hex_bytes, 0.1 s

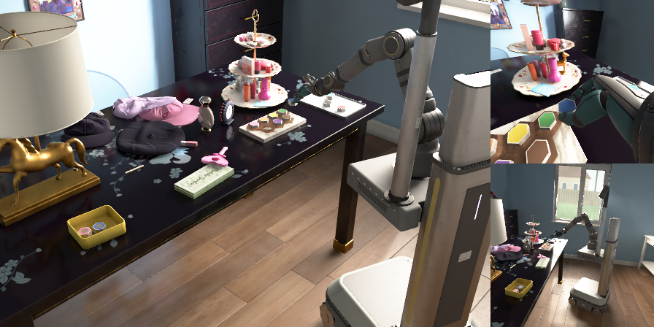R 190 914 1995, -69 72 6, 8 0 100, 16, tips 13 19 105, 13 58 105, 6 38 53. Base. Camera 988, 0 52 86, 100 0 0

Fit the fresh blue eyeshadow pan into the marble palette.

87F71A86D8587FE7A5FC1800800800800800800800800800800800800
